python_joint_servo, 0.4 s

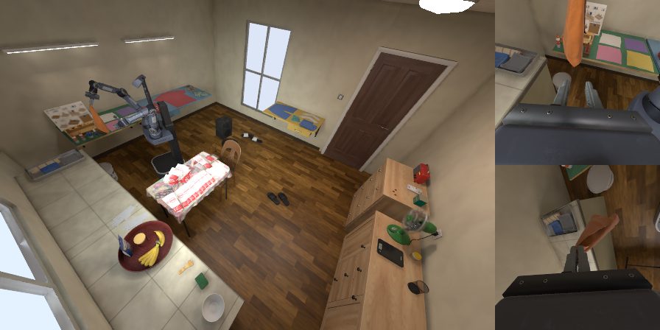R joints -15 26 33 44 -44 94 -65, 545 -125 549, 53 9 -85, -85 2 -53, 2. L joints -38 -5 -39 112 -139 -53 -90, 426 127 367, 39 -77 -50, -89 -45 0, 30. Torso joints 515. Base. Camera 392 2318 1563, -50 -50 -71, -77 63 10
right.servo_j([-0.256, 0.445, 0.577, 0.765, -0.773, 1.642, -1.128])
right.gripper.move(0.002)
left.servo_j([-0.657, -0.080, -0.680, 1.955, -2.420, -0.925, -1.570])
left.gripper.move(0.030)
torso.move(0.515)
base.move(0.000, 0.000, 0.000)

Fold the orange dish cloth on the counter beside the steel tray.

right.servo_j([-0.257, 0.454, 0.576, 0.756, -0.775, 1.642, -1.133])
right.gripper.move(0.000)
left.servo_j([-0.655, -0.069, -0.685, 1.949, -2.411, -0.929, -1.578])
base.move(0.013, -0.002, 0.008)
